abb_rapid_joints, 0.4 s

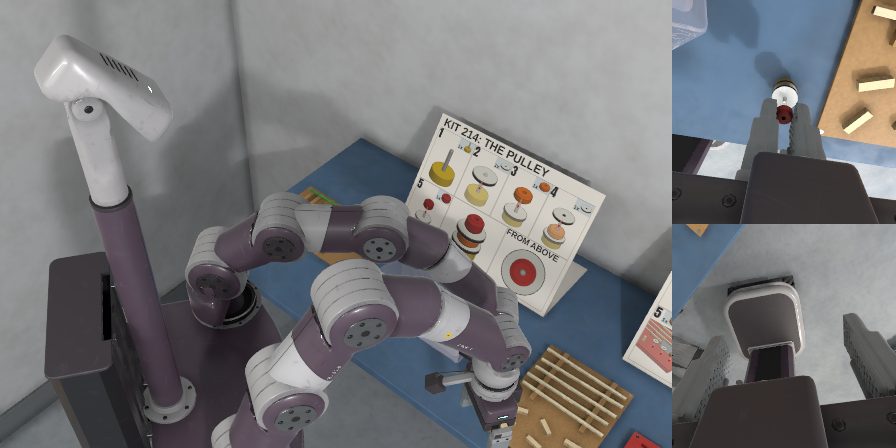R joints -3 21 0 112 0 46 3, 428 -170 233, 0 0 -100, 0 -100 0, 94. L joints -21 49 23 64 0 45 56, 521 14 60, -1 1 -100, 57 -82 -1, 14. Torso joints 712. Base. Camera 60 -737 1319, 16 69 -70, 97 -23 0
T_ROB_R: MoveAbsJ [-3.1,20.8,0.4,112.4,-0.1,46.3,3.2], vmax, fine, tool0;
T_ROB_R: g_MoveTo 94.0;
T_ROB_L: MoveAbsJ [-20.8,49.0,22.7,64.4,-0.1,44.6,56.0], vmax, fine, tool0;
T_ROB_L: g_MoveTo 13.8;
Set_torso [712.0];
Set_base [0.0,0.0,0.0];

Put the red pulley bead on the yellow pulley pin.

T_ROB_L: MoveAbsJ [-20.8,49.3,22.8,64.2,0.1,44.2,55.8], vmax, fine, tool0;
T_ROB_L: g_MoveTo 0.0;
Set_base [0.0,-0.1,0.0];
